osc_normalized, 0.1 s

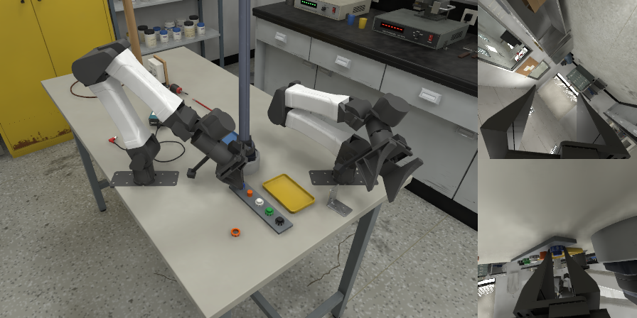R 111 -15 23, 5 72 -69, -100 7 0, 23. L 262 315 129, 97 -3 -22, -11 82 -57, 75. Camera 864 -23 694, -79 1 -61, 1 100 0

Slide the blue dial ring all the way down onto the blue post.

[0.000, 0.000, 0.000, 0.000, 0.000, 0.000, 0.00, 0.000, 0.000, 0.000, 0.000, 0.000, 0.000, -1.00]
